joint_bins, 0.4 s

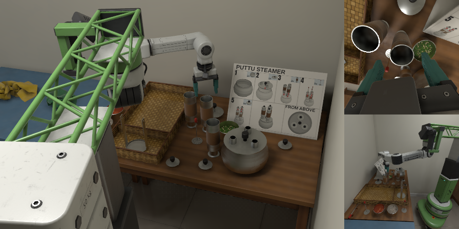R joints -20 81 92 89 -81 -87 -86, 777 -229 219, 0 -1 -100, 28 -96 1, 79. Torso joints 478. Base. Camera -796 -369 1249, 79 15 -59, 13 -99 -8

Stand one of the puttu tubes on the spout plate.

128 120 133 125 135 133 130 215 128 128 128 128
